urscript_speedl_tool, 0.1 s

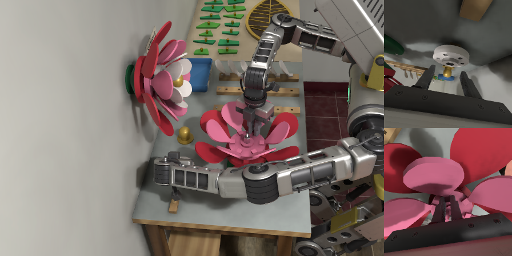R 108 947 960, -2 100 -1, 78 1 -62, 12. L -141 1019 910, 11 65 75, -99 0 15, 60. Base. Camera 1086, -7 69 72, 100 10 0

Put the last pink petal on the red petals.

speedl(in_tool([0.002, -0.003, 0.024, 0.00, 0.00, 0.00]), a=5) # right
rq_move(233) # right
speedl(in_tool([0.000, 0.000, 0.000, 0.00, 0.00, 0.00]), a=5) # left
rq_move(116) # left
set_base([0.000, 0.000, 0.00])
